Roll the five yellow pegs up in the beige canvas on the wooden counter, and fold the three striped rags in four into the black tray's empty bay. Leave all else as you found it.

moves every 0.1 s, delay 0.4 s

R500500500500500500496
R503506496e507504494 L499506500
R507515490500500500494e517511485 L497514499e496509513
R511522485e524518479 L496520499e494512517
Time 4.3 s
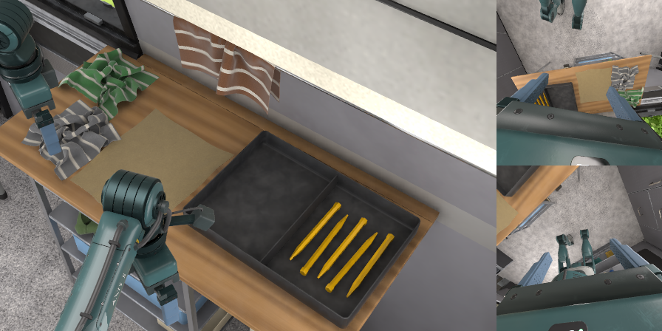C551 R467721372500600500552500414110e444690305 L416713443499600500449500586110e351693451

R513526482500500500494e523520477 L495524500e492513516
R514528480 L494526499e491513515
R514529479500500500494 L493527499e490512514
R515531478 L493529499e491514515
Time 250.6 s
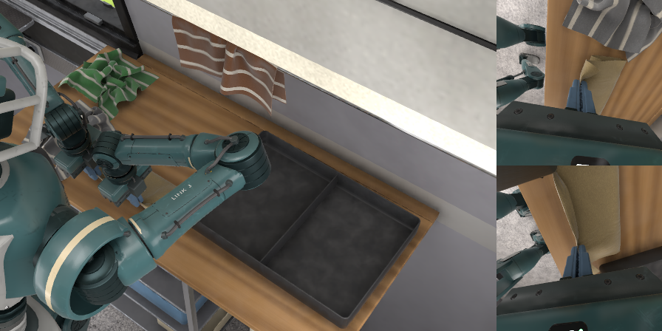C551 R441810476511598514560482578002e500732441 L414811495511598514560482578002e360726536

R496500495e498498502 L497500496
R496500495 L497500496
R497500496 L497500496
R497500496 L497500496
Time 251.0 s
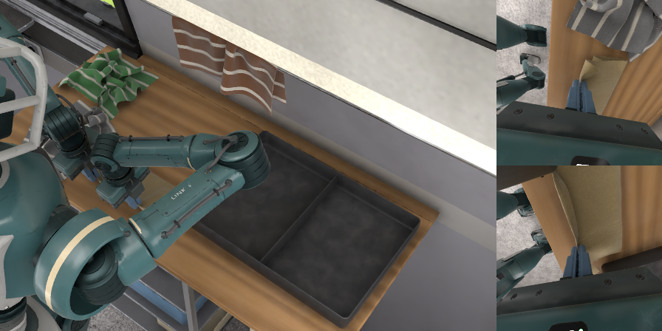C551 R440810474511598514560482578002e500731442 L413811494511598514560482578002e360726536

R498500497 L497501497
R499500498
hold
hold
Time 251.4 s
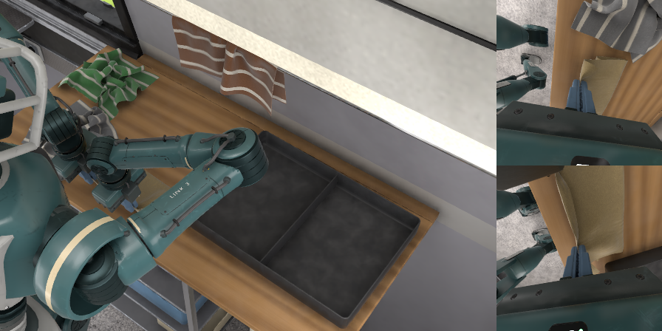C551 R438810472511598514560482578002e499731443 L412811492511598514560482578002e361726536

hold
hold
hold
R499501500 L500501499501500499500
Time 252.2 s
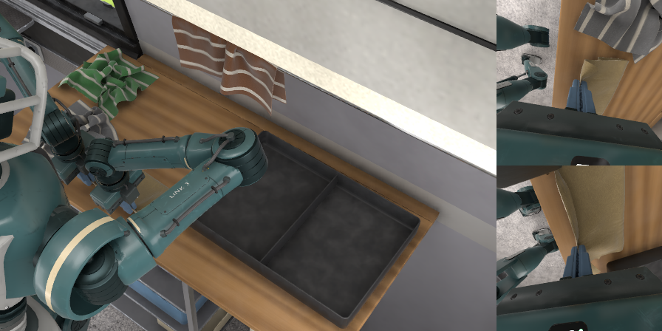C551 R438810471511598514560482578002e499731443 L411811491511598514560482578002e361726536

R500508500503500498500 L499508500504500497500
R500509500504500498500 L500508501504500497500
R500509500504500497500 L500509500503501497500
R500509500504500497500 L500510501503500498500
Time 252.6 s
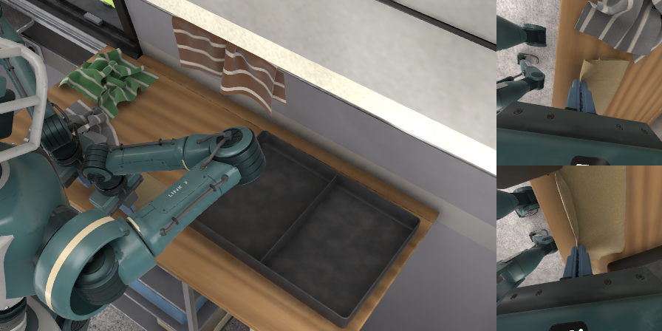C551 R437812471514598518560478577002e498732445 L411813491513598517559478578002e363728536

R500509501503500497500 L500509501503500498500
R501509501502500498500 L501508501503500498500
R501507501502500499500 L501507500503500498500
R500504500502500499500
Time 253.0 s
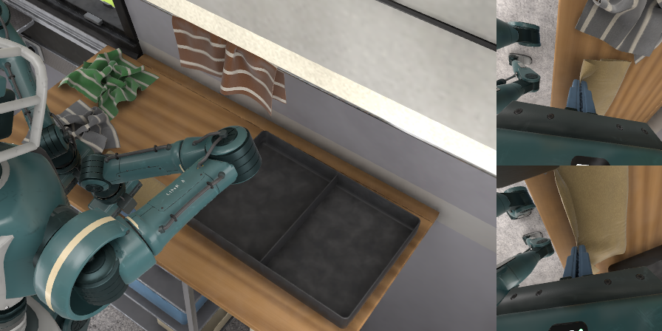C551 R437816471517596523559471576002e496734447 L410817491518596522558471576002e365731536

L500501500
R500500500
hold
hold
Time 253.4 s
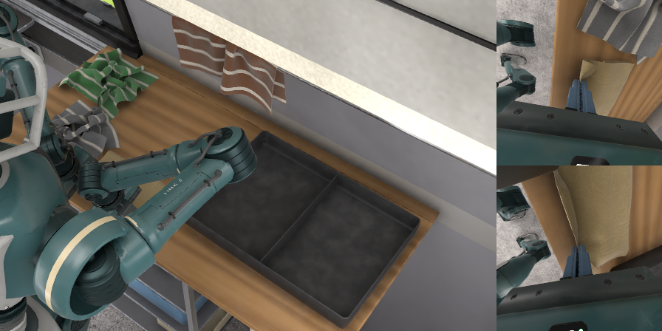C551 R438820472520594527558466574002e494737449 L411821491520594527557466575002e368735536

hold
R500500499499500501510 L500500500499500500510
R499500499498500501508 L499500499498500501508
hold
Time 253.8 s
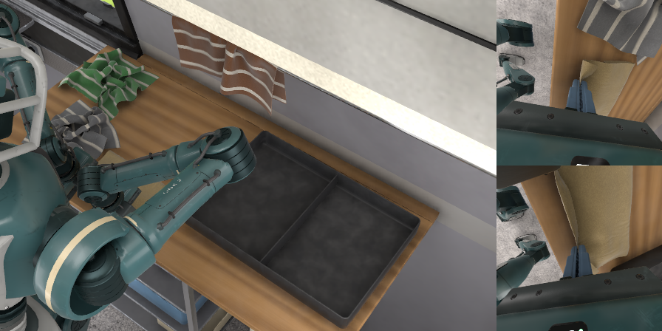C551 R438820472521594527557465574002e494737449 L411821491521594527557466575002e368736536

hold
hold
hold
hold
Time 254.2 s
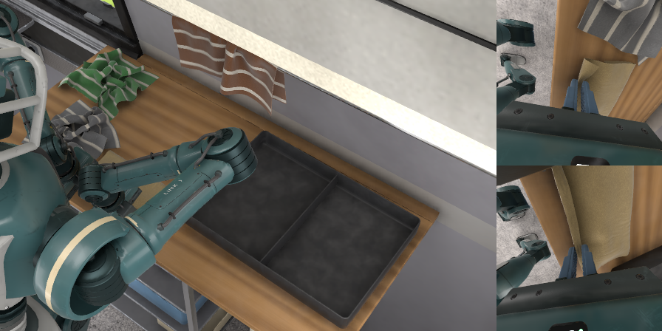C551 R437820471520594526558467575012e494737449 L410821491520595526557467575012e368735536

R500500499499500501500 L500500500499500501500
R499501499497500503503 L500501499497500502503
R499501499496500503500 L499501498496500503500e497495501
R499501498495500503500 L498501498495500503500
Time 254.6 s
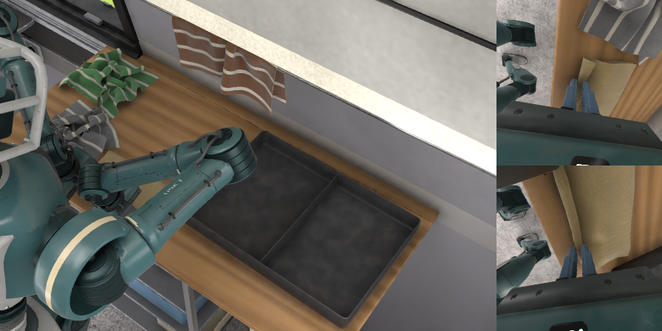C551 R437820471520594526558467575010e494737449 L410821491520595526557468575010e368735536

R498501497495500504500 L498501498495500504500
R497501497495500504500 L498501497495500504500
R496500495495500504500 L497500494495500504500
R495500493495500504500 L495500493494500504500
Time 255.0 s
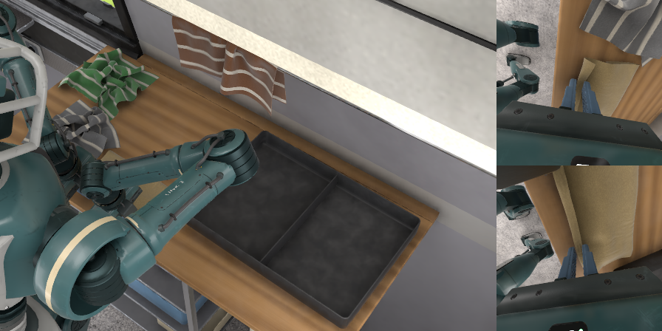C551 R437820471517596522559472576013e495737448 L410821491517596522558472576013e367734536

R496500494494500504500 L495500494494500504500
R497497496495500504500 L496497495495500504500
R498488498496500503500 L498488497496500503500
R500481499497500503500e503486494 L500481500497500503500
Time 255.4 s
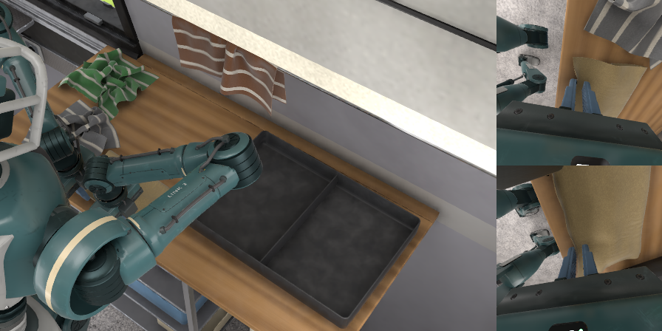C551 R436821470512598516560480578013e497738446 L409822489512598516559480578013e365733537

R503483504497500502500 L503483504497500502500
R506490509497500502503 L508490508497500502503
R510495515497500502500 L512494513497500502500e499492498
R512496519497500502496 L516496515497500502496
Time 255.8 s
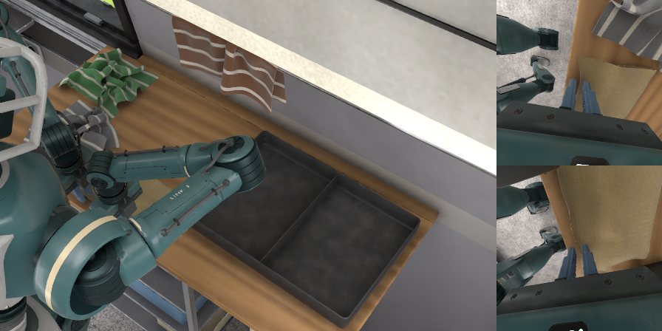C551 R434818467506600507561491579013e499737444 L407819487506600507560491579013e363732537

R512498519498500502500 L516498516498500502500
R512500518498500501500 L514500515498500502500
R510502515 L513502513
R508505513 L511504511
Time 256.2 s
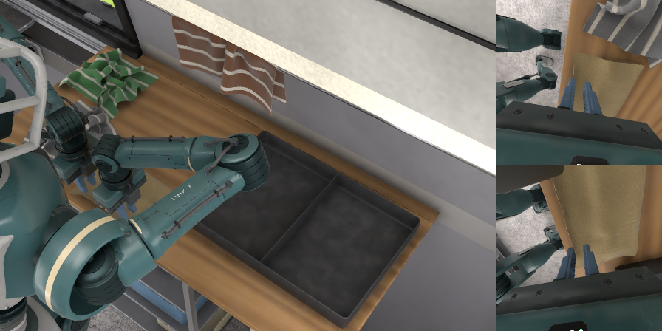C551 R437813471502600503561496579016e500734442 L410814490503600502561496580016e360727536

R508507512 L510506510
R507507510 L509507509
R504504506 L505505505
hold
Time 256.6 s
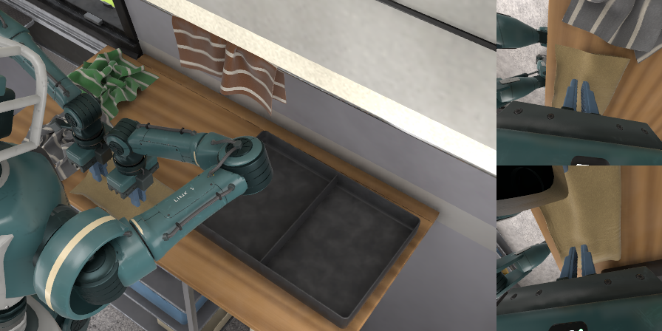C551 R442813479500600500561500579009e501734441 L417814497500600499561501580009e361727536

R500500500
hold
R500501500
R500503500 L500502501
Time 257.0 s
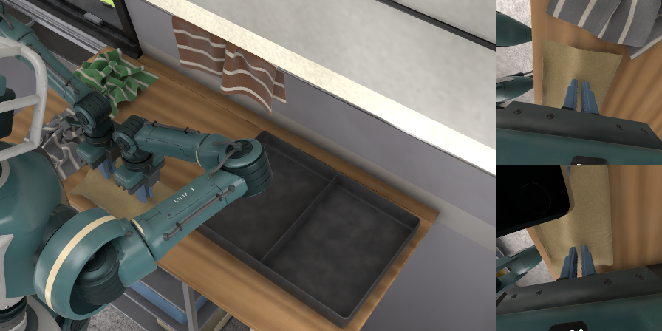C551 R444815483500600500561500579009e501736441 L421816500500600500561501580009e363729536

R500505500 L500505501
R501506501 L501507500
R501505501 L501506500
R500503500
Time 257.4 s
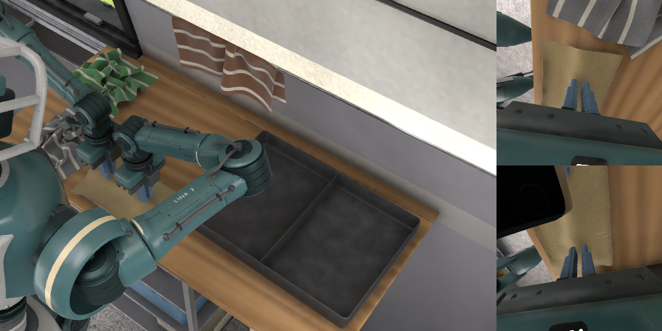C551 R444816483501600500561500579009e501736441 L421816500500600500561500580009e363729536

hold
hold
hold
R500500500 L500501500
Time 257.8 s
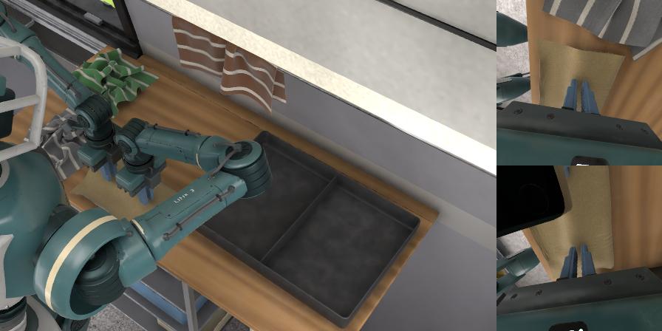C551 R445818483501600500561500579009e501738441 L421819500500600500561500580009e364731537

R500501500
R500502500 L500501500
R500502500 L500502500
hold
R500501500 L500502500
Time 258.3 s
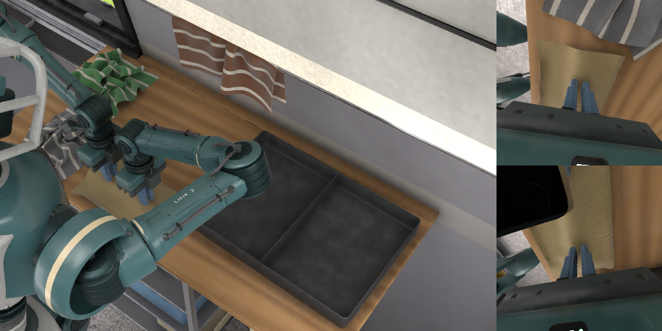C551 R444818483501600500561500579009e501738441 L421819500500600500561500580009e364731537

R500502500
R500502500 L500502500
R500502500
hold
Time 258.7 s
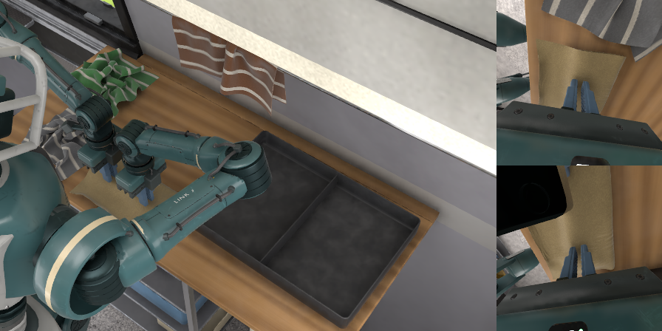C551 R444819483501600500561500579009e501738441 L421820500500600500561500580009e364731537

hold
hold
R500501500
R501501501 L501501501
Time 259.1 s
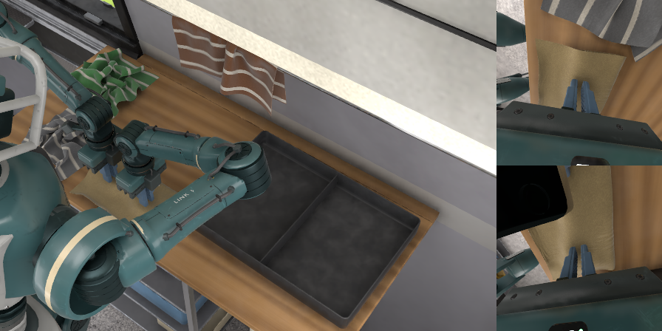C551 R444819483501600500561500579009e501739442 L421820500500600500561500580009e364732537

R503501504 L503501504
R505502506 L504501506
R505501506 L505502506
R505501506 L505502507
R505502507 L505501507
R505502507 L504501506
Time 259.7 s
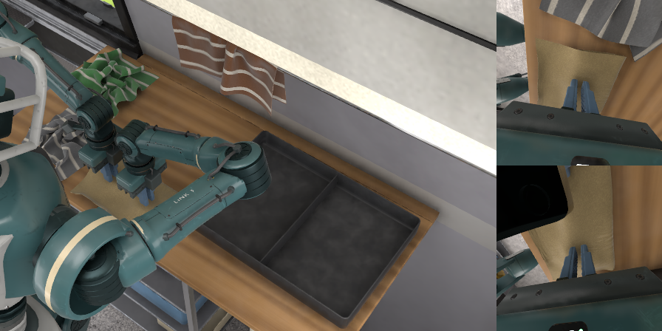C551 R445819484501600500561500579009e501739442 L421820501500600500560500580009e364732537

R505502506 L504502506
R505502506 L505501507
R506501506 L505502507
R506502506 L505502506
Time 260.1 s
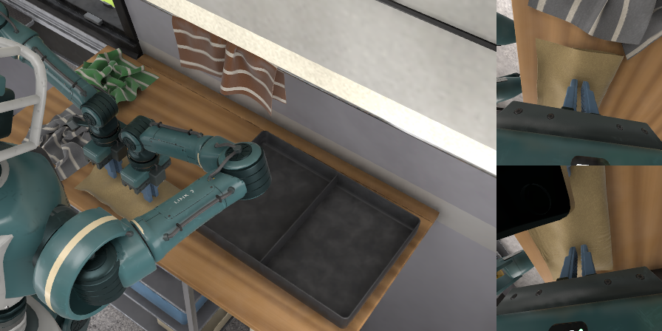C551 R447819486500600500561500579009e501739441 L423820504500600500561500580009e364732537

R505502507 L504502506
R505501506 L504502506
R505502506 L505502506
R505502507 L505502506
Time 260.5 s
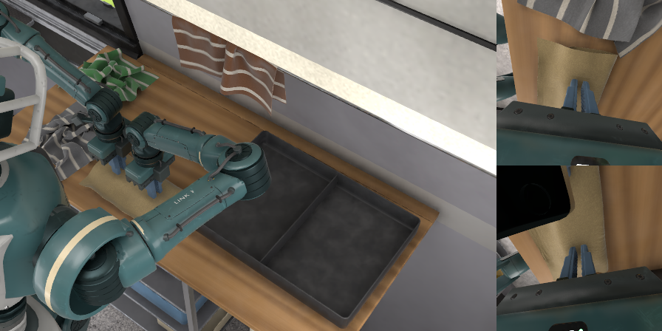C551 R449819489500600500561500579009e501739441 L425820506500600500561500580009e365732537

R505501506 L505501506
R505502506 L504501506
R505502507 L505502507
R505502506 L505502507
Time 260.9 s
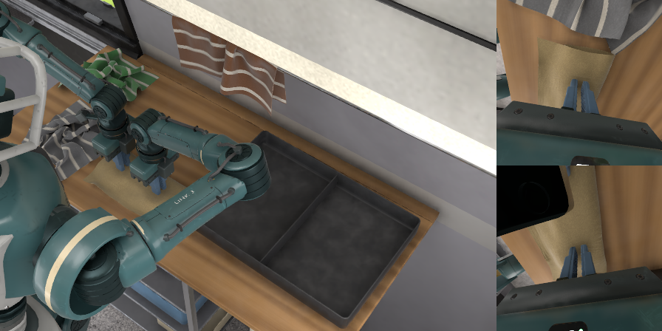C551 R451819492500600500561500579009e501740442 L428820509500600500561500580009e365733537

R505502506 L504502506
R505501506 L504502506
R505502507 L505502507
R505502507 L505502507
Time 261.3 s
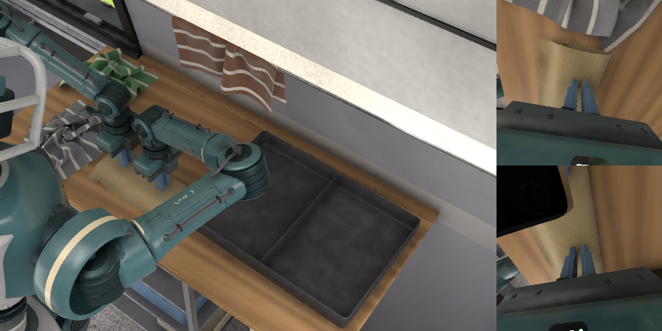C551 R453819495500600500561500579009e501740442 L430820512500600500561500580009e366733536

R505502506 L504502507
R504502505 L503502505
hold
hold
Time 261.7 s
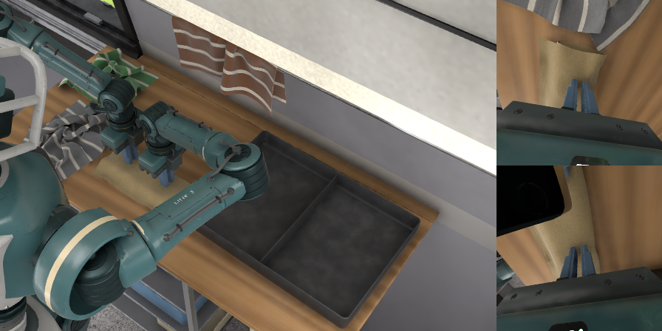C551 R455819497500600500561500579009e500741442 L431820514500600500561500580009e367734536

L500502500
hold
hold
hold
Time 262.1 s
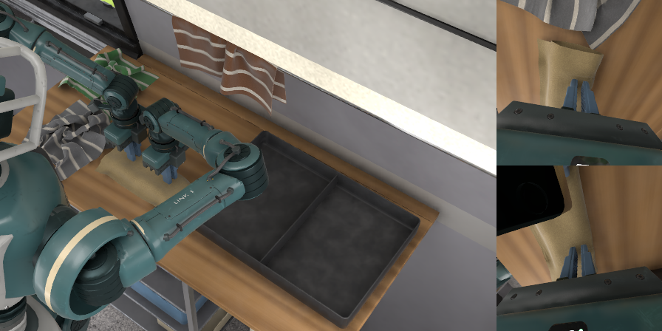C551 R457819499500600500561500579009e500741443 L433820517500600500561500580009e367734536

hold
R500498499 L499497500
R500493499 L499493500
R500490500 L500490499500501500500
R499489499 L499489498
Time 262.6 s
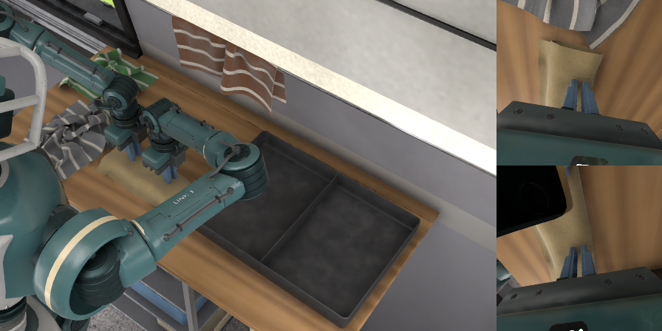C551 R457819499500600500561500579009e500741443 L433820517500600500561500580009e367734536

R497490496 L497491496
R495493493 L495494494
R493496490 L492496490
R491498488500500501500 L491498488
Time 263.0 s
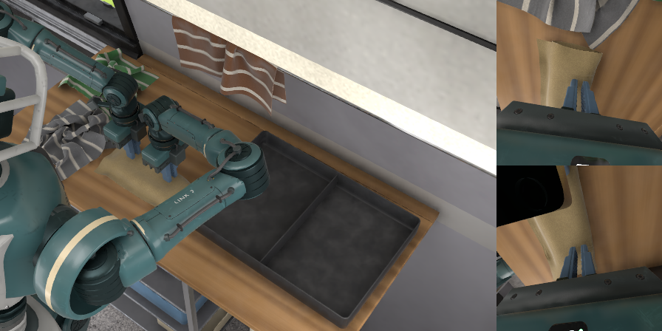C551 R457817499500600500561500579009e501740442 L433817516500600500561500579009e367733536

R491501488 L491501487
R491504489 L491504488
R494507492 L494507493
R497508496 L497508497e501501500
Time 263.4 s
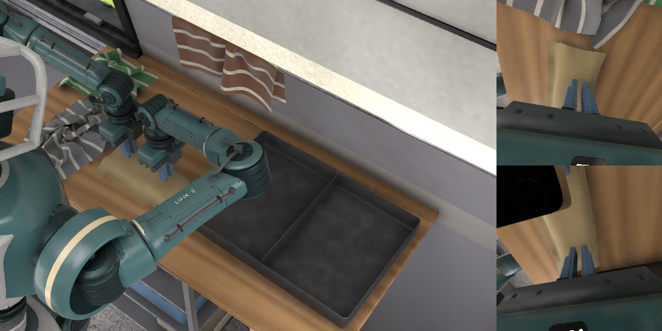C551 R455813496500600500561500579009e501738441 L431814514500600500561500579009e365731536

R499509499 L499509499e504500499
R500509500e498501503 L500509499e502502500
R500506500 L500506500e502504500
L500502500
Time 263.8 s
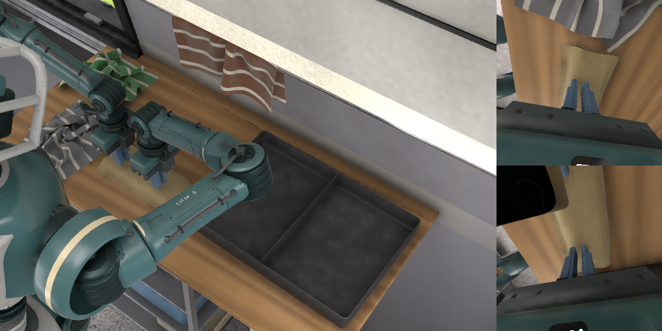C551 R451814492500600500561500579009e502739440 L427815509500600500561500579009e364732537

hold
hold
hold
R500501500 L500501500
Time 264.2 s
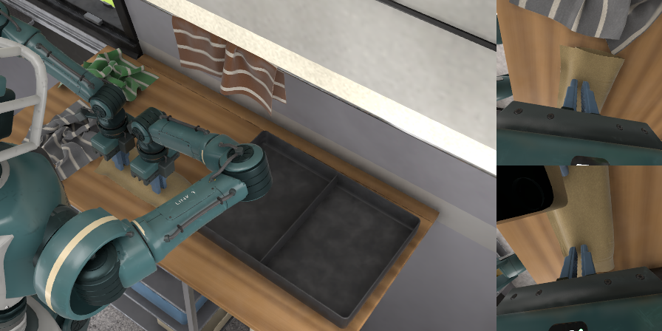C551 R451818491500600500561500579009e502740441 L427819509500600500561500579009e365733537

R500502500 L500502500
R500502500 L500502500
R500502500 L500502500
R500502500 L500502500
R500502500 L500502500
R500502500 L500502500
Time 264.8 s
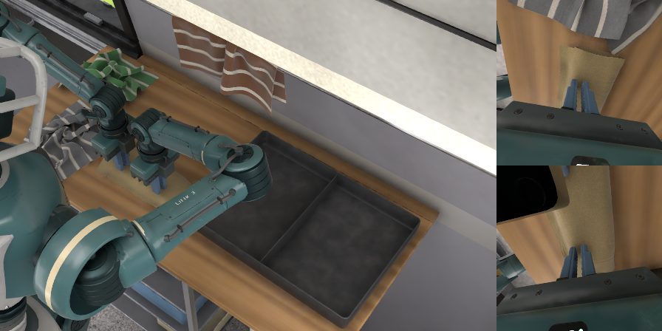C551 R451819491500600500561500579009e502740441 L427819509500600500561500579009e365733537

L500502500
hold
hold
hold
hold
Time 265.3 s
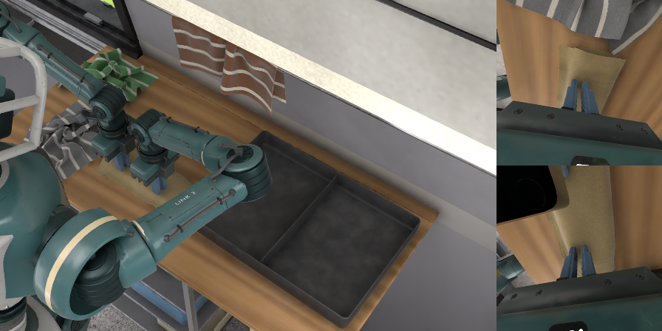C551 R451819491500600500561500579009e501740441 L427820509500600500561500579009e365733537

hold
R502502503 L502502503
R504502505 L504502505
R505502506 L505502506
R505502507 L505502507
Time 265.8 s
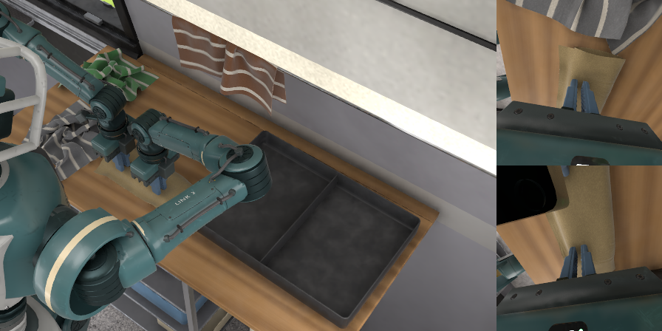C551 R451819491500600500561500579009e501740441 L427820509500600500561500579009e365733537

R506502507 L505502507
R506502506 L505502507
R505502506 L504502506
R505502506 L504502506
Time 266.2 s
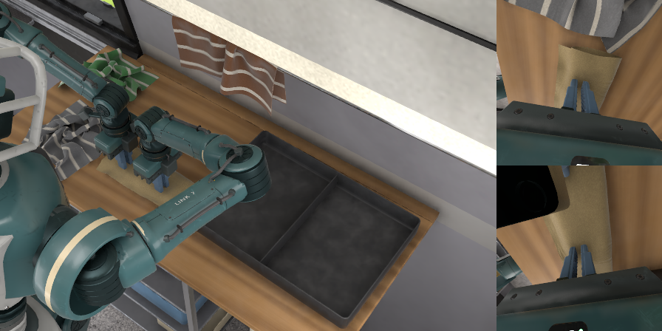C551 R453819493500600500561500579009e501740441 L429820511500600500561500579009e366734537

R505502506 L505501507
R505502506 L505501507
R505502506 L505502507
R506502506 L505502507
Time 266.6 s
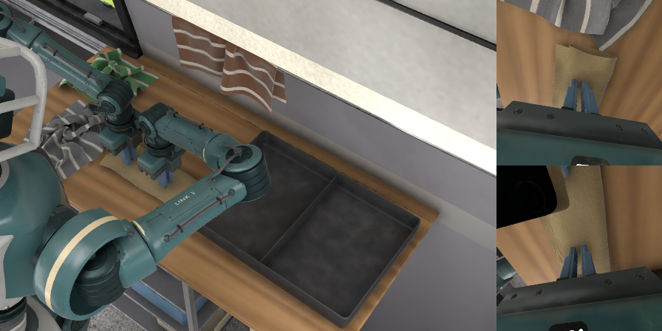C551 R455819496499600500561500579009e501741442 L431820514500600500561500579009e366734536

R506502506 L505502507
R505502507 L505502507
R505502506 L505502507
R505502506 L505502506
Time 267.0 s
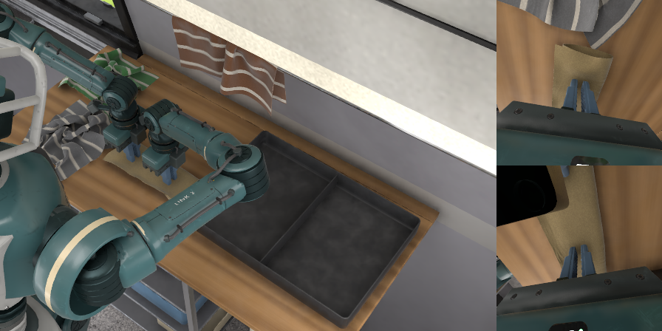C551 R457819499499600500561500579009e501742442 L433820516500600500561500579009e367735536

R505502507 L505502507
R505502507 L504502507
R505502506 L504502507
R506502506 L505502507
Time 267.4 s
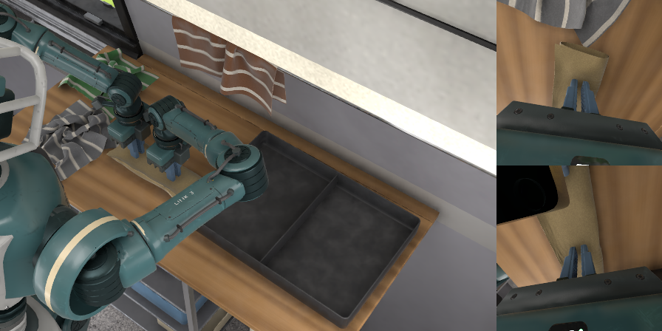C551 R459819502499600500561500579009e500742443 L435820519500600500561500579009e368735536

R505502507 L505502507
R505502507 L504502507
R505502506 L504502507
R505502506 L504502506
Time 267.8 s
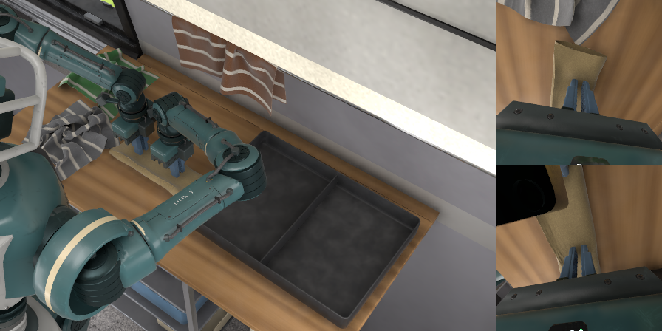C551 R461819504500600500561500579009e499743443 L437820521500600500561500579009e369736536

L503502504
hold
hold
hold
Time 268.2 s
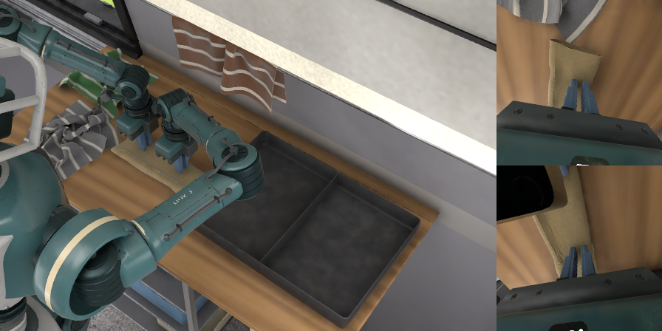C551 R463819507499600500561500579009e499743444 L439820525500600500561500579009e370737536

R501500500501500498500 L500499500501500499500
R501497500502500497500 L500497500503500498500
R500494500503500497500 L499494500504499497500
R499492500504500497500 L499492500504499497500
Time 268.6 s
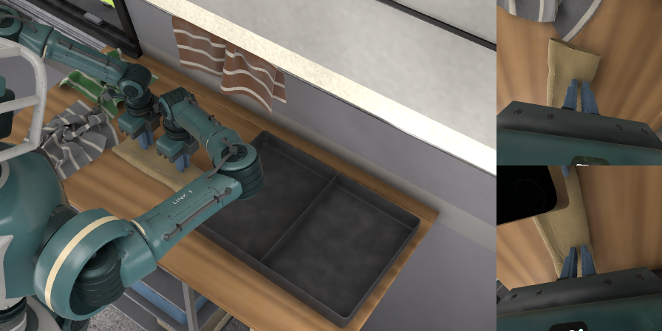C551 R464819508499600500561500579009e499743445 L440820525500600500561500579009e371737536

R499492499505500497500 L500491499504500497500
R498493498505499497500 L499492498504500496500
R495493493503500497500 L495493494503500497500
R492493489 L491494489
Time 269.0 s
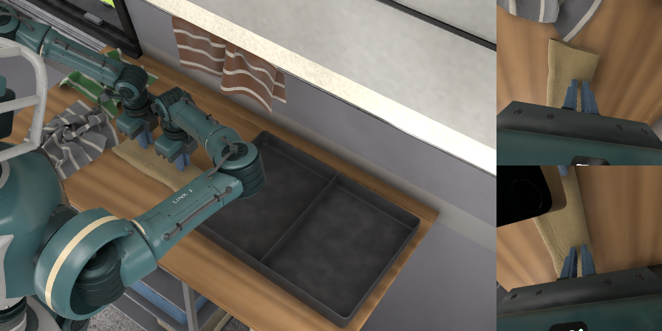C551 R464817508503600504561495579009e499742444 L440818525503600504561494579009e370736536

R489497486 L489497485
R488501485 L488501484e496495500
R490504487 L490504488
R494506491e499499501 L493507492
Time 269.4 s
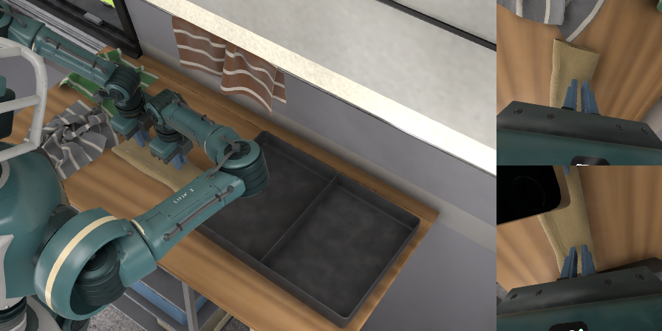C551 R462814506508599509560488579009e500739443 L438815523508599510560488579009e367733536

R497510495 L497510495
R499511499 L499511498
R499508500 L500507500
L500503500
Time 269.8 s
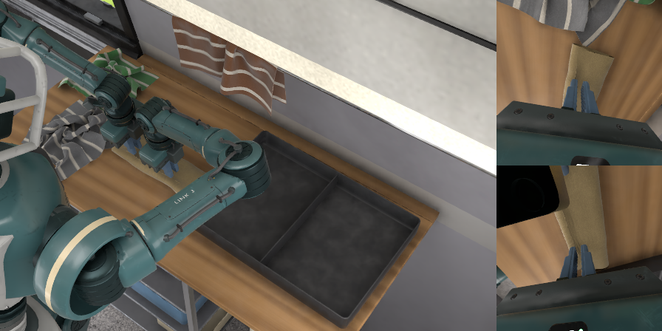C551 R458814500508599509560488579009e501738441 L434815518508599510560488579009e365731536

hold
hold
hold
hold
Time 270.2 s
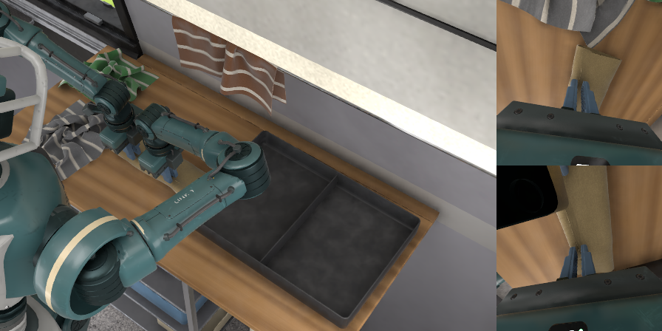C551 R457818499508599509561488579009e501739442 L433819517508599509560488579009e365733537

R500501500 L500501500
R500502500 L500502500
R501502500 L500502500
R501502500 L500502501
R500502500 L500502501
R500502500 L500502500
R500502500
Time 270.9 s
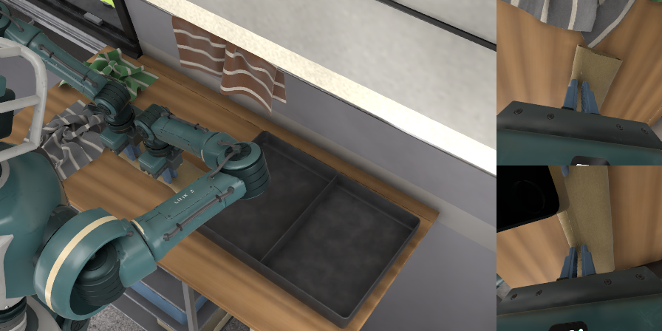C551 R457819499508599509561488579009e501740442 L433819517508599509560488579009e366733537

hold
hold
L500501500
hold
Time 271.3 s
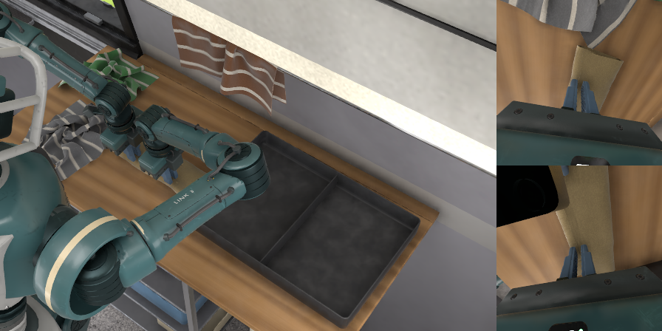C551 R457819499508599509561488579009e501740442 L433820517508599509560488579009e366734537

R501502502 L501502502
R504502504 L504502505
R505502506 L505502507
R505501507 L505502507
R505501507 L505501507
R506502507 L505501507
